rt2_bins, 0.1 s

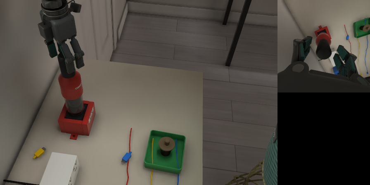R 815 66 1085, -2 0 -100, -89 45 2, 78. Camera 404 606 1663, 22 -63 -74, -93 -35 2

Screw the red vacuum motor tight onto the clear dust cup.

0 124 127 141 128 123 132 56
